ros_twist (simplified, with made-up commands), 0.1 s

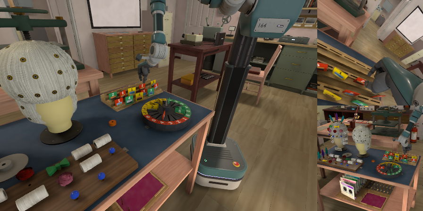R 109 -589 95, -6 -8 -99, -70 -71 10, 5, tips 15 32 125, 16 62 125, 6 44 74, -10 40 66, -21 39 60. Base. Camera 943 -396 414, -86 -9 -50, -13 99 4

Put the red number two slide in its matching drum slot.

twist: {linear: {x: 0.000, y: 0.000, z: 0.000}, angular: {x: 0.00, y: 0.00, z: 0.00}}
gripper: {position: 0.005}
thumb: {thumb_x: 0.000, thumb_y: 0.000, thumb_z: 0.000}
index: {index_x: 0.000, index_y: 0.000, index_z: 0.000}
middle: {middle_x: 0.000, middle_y: 0.000, middle_z: 0.000}
ring: {ring_x: 0.000, ring_y: 0.000, ring_z: 0.000}
little: {little_x: 0.000, little_y: 0.000, little_z: 0.000}
cmd_vel: {linear: {x: 0.000, y: 0.000}, angular: {z: 0.00}}
